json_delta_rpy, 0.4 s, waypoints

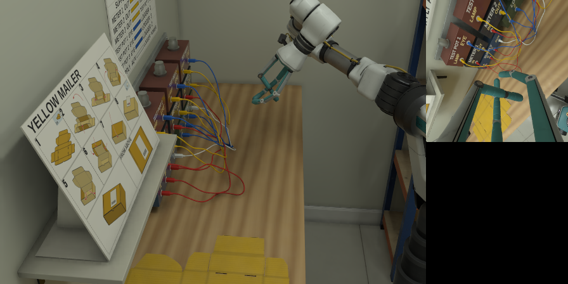R 453 -332 339, 58 -24 -78, -72 30 -62, 37, tips 0 53 154, 9 6 200, -10 5 199. Base. Camera 891 945 1038, -20 -82 -53, -97 25 -3

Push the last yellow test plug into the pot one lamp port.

{"arm": {"position": {"x": -19.3, "y": -1.4, "z": -0.5}, "rotation": {"roll": -0.1, "pitch": 0.5, "yaw": 0.0}, "thumb": {"thumb_x": 0.0, "thumb_y": 0.4, "thumb_z": 0.3}, "index": {"index_x": -0.2, "index_y": -0.1, "index_z": 0.0}, "middle": {"middle_x": 0.2, "middle_y": 0.0, "middle_z": -0.5}}, "base": {"forward": 0.1, "left": -0.2, "turn_left": 0.0}}
